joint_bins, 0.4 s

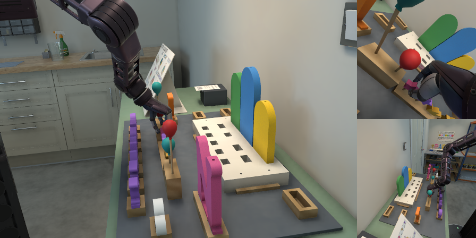R joints 43 50 -102 98 4 -66 114, 392 -253 77, -4 -7 -100, 90 -43 0, 8, tips 13 24 104, 13 53 105, 5 37 62, -8 34 55, -18 33 50. Torso joints 928. Base. Camera -62 -1059 463, 51 79 -36, 83 -56 -6

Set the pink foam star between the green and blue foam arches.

127 126 128 125 127 129 128 0 128 131 128 129 125 128 128 128 128 128 128 128 128 128 128 128 128 128 128
